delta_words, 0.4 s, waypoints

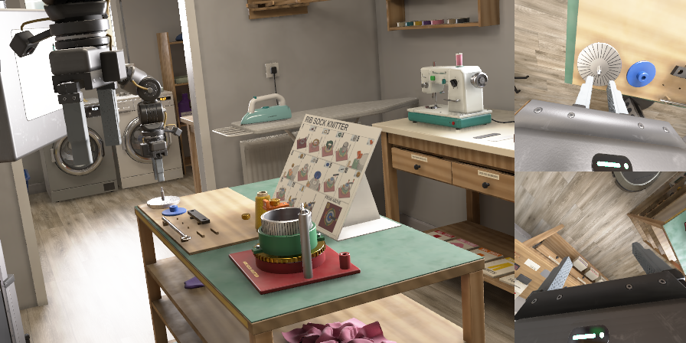R -213 130 821, 0 100 0, 8 0 100, 110. L -362 452 2079, 0 100 0, 40 0 -92, 26. Base. Camera 557, -2 22 98, 99 10 0

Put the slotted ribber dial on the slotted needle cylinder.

R right 0 L right 2 down 61 away 5 tipright 1 B500500500
